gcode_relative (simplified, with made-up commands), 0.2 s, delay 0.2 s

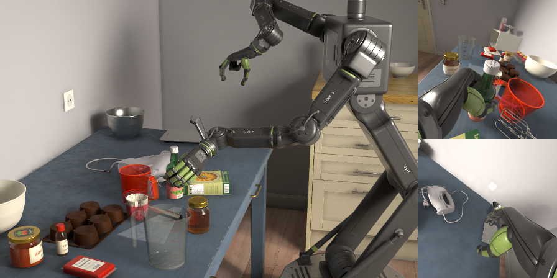R 442 -109 325, 19 -7 -98, 93 -32 20, 60, tips 15 9 124, 24 84 125, 6 84 125, -10 40 66, -22 39 60. L 676 280 90, 80 7 -59, -1 -99 -13, 29, tips 18 -20 124, 20 -61 124, 2 -67 125, -14 -70 121, -29 -64 109. Camera 588 2037 753, -2 -96 -29, -100 3 -1

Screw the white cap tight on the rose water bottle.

T1 G91 G1 X0.0 Y0.0 Z0.0 A0.0 B0.0 C0.0 S60.1
T2 G91 G1 X-0.1 Y-0.1 Z-4.1 A0.0 B0.0 C0.0 S14.3
